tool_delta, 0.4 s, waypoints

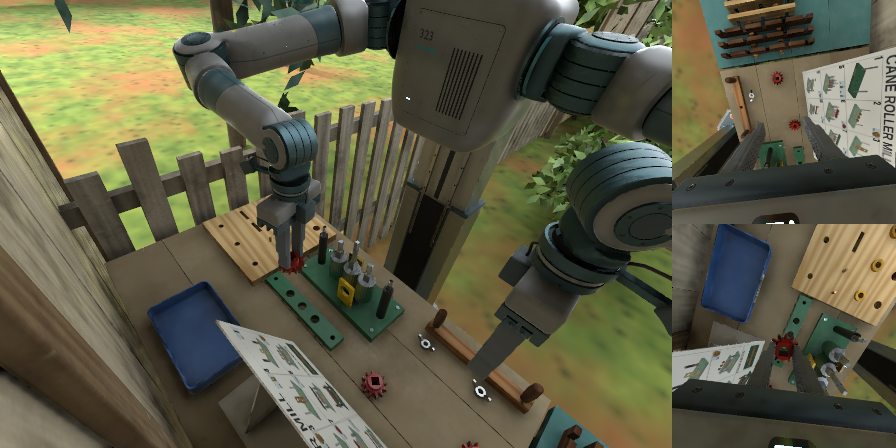R -53 492 449, 0 100 0, 54 0 84, 31. L 251 388 207, 0 100 1, -74 0 -67, 70. Base. Camera 683, 6 66 75, 100 -9 0

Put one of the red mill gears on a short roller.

R500498500500500500490 L501502501500500500500 B489500500
